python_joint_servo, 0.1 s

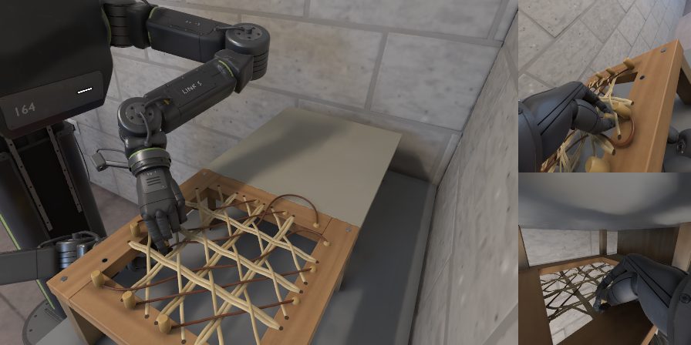R joints -4 30 -49 107 -114 -40 -6, 437 -91 854, 75 -18 63, 49 80 -36, 0, tips 13 33 104, 15 41 104, 5 37 57, -8 35 51, -18 34 46. L joints 84 20 -106 121 22 -66 82, 440 -83 884, 25 -11 -96, -75 60 -26, 3, tips 13 -28 105, 14 -50 106, 5 -38 53, -8 -36 47, -18 -35 43. Torso joints 677. Base. Camera 731 -315 1261, -39 73 -56, 87 49 3
right.servo_j([-0.078, 0.528, -0.855, 1.872, -1.997, -0.697, -0.103])
right.gripper.move(0.000)
right.move_thumb(0.013, 0.033, 0.104)
right.move_index(0.015, 0.041, 0.104)
right.move_middle(0.005, 0.037, 0.057)
right.move_ring(-0.008, 0.035, 0.051)
right.move_little(-0.018, 0.034, 0.046)
left.servo_j([1.464, 0.345, -1.842, 2.103, 0.378, -1.145, 1.426])
left.gripper.move(0.003)
left.move_thumb(0.013, -0.028, 0.105)
left.move_index(0.014, -0.050, 0.106)
left.move_middle(0.005, -0.038, 0.053)
left.move_ring(-0.008, -0.036, 0.047)
left.move_little(-0.018, -0.035, 0.043)
torso.move(0.677)
base.move(0.000, 0.000, 0.000)

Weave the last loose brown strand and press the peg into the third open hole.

right.servo_j([-0.078, 0.527, -0.855, 1.873, -1.997, -0.697, -0.105])
right.move_thumb(0.013, 0.037, 0.103)
right.move_index(0.015, 0.038, 0.103)
right.move_ring(-0.009, 0.034, 0.051)
right.move_little(-0.018, 0.033, 0.047)
left.servo_j([1.463, 0.345, -1.842, 2.103, 0.376, -1.146, 1.427])
left.gripper.move(0.000)
left.move_thumb(0.015, -0.040, 0.101)
left.move_index(0.015, -0.041, 0.102)
left.move_little(-0.017, -0.034, 0.043)
